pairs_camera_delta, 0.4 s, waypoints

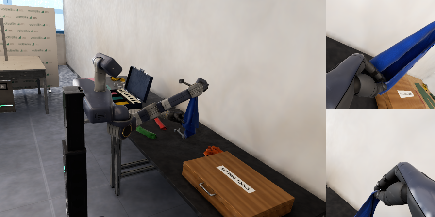R 221 -127 1689, -1 35 94, 51 -81 30, 0, tips 14 40 125, 21 51 126, 4 48 126, -13 47 121, -28 48 110. L 146 91 1798, 43 47 -77, -90 10 -43, 0, tips 13 -39 125, 19 -50 125, 4 -48 126, -13 -47 121, -27 -49 109. Base. Camera 1799, 8 -93 -35

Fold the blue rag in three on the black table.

R: position x=+14 y=+9 z=-17 rotation rx=-4.8 ry=+3.8 rz=+0.7 thumb thumb_x=+3 thumb_y=+23 thumb_z=-10 index index_x=-2 index_y=-14 index_z=-6 middle middle_x=+1 middle_y=-7 middle_z=-4 ring ring_x=+0 ring_y=+0 ring_z=+0 little little_x=+0 little_y=+0 little_z=+0 | L: position x=-2 y=-25 z=+16 rotation rx=+11.4 ry=-1.0 rz=+1.2 thumb thumb_x=+4 thumb_y=-24 thumb_z=-10 index index_x=+0 index_y=+12 index_z=-4 middle middle_x=+1 middle_y=+6 middle_z=-3 ring ring_x=+0 ring_y=-1 ring_z=+0 little little_x=+0 little_y=+0 little_z=+0 | base forward=+0 left=+0 turn_left=+0.0
